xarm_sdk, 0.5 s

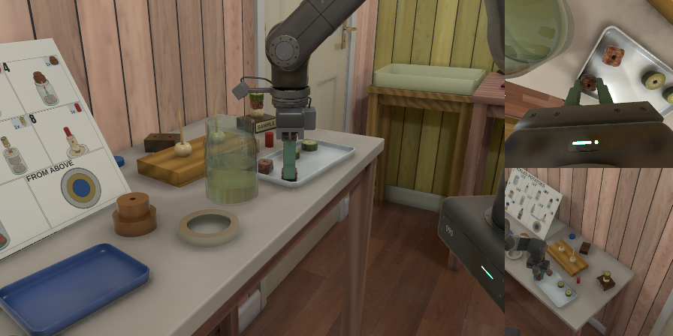R 452 -149 29, 0 1 -100, -11 -99 -1, 29. Camera 551 628 340, -4 -93 -37, -100 5 -2
arm.set_servo_cartesian([451.8, -149.4, 28.9, -179.7, 0.1, -6.2])
arm.set_gripper_position(223)

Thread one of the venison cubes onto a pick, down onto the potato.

arm.set_servo_cartesian([452.1, -149.1, 35.9, -179.7, 0.2, -6.2])
arm.set_gripper_position(200)
